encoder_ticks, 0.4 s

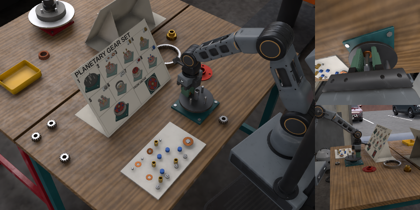R joints -19 24 106 4 49 12, 475 153 63, -1 6 -100, 7 -100 -6, 22. Torso joints 460. Base. Camera -256 920 1189, 50 -42 -76, -63 -77 0
1833,2326,3259,2096,2602,2186,22,460,0,0,2048

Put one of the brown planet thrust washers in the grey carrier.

1832,2328,3260,2097,2601,2185,37,459,0,0,2048
